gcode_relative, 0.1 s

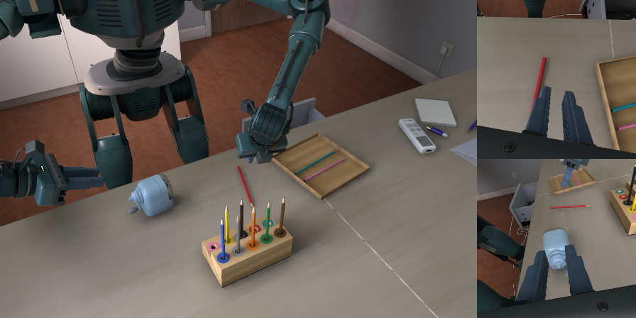R 427 -191 173, -15 90 -42, 99 16 -1, 22. L 418 186 91, -49 9 -87, 18 98 1, 16. Base. Camera 1124 -171 762, -70 31 -65, 40 92 0

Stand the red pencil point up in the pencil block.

T2 G91 G1 X-2.4 Y-3.1 Z-6.4
